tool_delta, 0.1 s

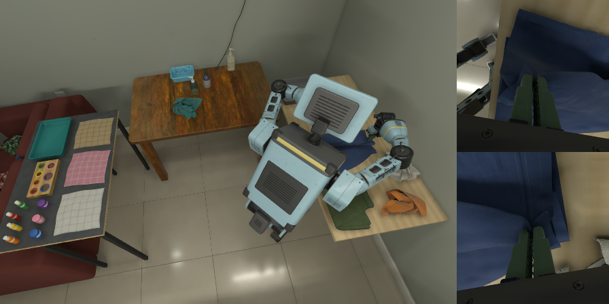R 895 1315 949, 0 100 0, 99 0 16, 4. L 524 1235 967, 0 100 1, 99 -1 17, 4. Base. Camera 2207, -3 83 55, 100 4 0

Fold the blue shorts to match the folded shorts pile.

R503500500500500500501 L500500500500500500496 B499499500
